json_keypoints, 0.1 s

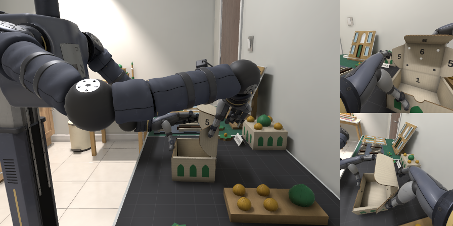R 591 -98 166, -34 29 -90, 43 90 13, 93, tips 15 -8 124, 24 101 126, 6 101 125, -10 40 66, -21 39 59. L 499 22 94, 77 -32 -55, -62 -59 -52, 96, tips 15 32 110, 21 -126 111, 4 -126 113, -12 -127 108, -30 -122 88. Base. Camera 532 -797 378, -12 96 -24, 99 11 -2
{"right": {"points": [631.2, -132.5, 273.8, 566.7, -149.1, 159.0, 615.1, -47.4, 173.2], "thumb": [15.1, -7.5, 124.3], "index": [23.8, 100.8, 125.8], "middle": [6.0, 101.2, 125.4], "ring": [-9.8, 40.1, 65.8], "little": [-21.1, 39.5, 59.1]}, "left": {"points": [406.1, 59.7, 160.3, 463.1, -12.8, 64.1, 534.4, 55.8, 124.6], "thumb": [15.3, 32.5, 110.2], "index": [20.7, -125.9, 111.1], "middle": [4.2, -125.9, 112.7], "ring": [-12.2, -126.7, 108.4], "little": [-29.5, -121.6, 87.6]}, "base": [0.0, 0.0, 0.000]}

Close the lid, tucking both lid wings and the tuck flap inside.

{"right": {"points": [622.9, -135.1, 273.9, 557.4, -146.0, 159.2, 614.4, -49.7, 172.9], "thumb": [14.5, -7.2, 124.5], "middle": [6.0, 101.3, 125.4], "ring": [-9.9, 40.1, 65.4], "little": [-20.9, 39.5, 59.2]}, "left": {"points": [404.5, 58.0, 160.3, 461.6, -14.6, 64.2, 533.4, 51.5, 127.0], "thumb": [15.3, 25.1, 115.5], "index": [20.7, -126.8, 109.4], "middle": [4.2, -120.0, 116.6], "ring": [-12.2, -120.8, 112.3], "little": [-28.5, -117.0, 92.2]}}
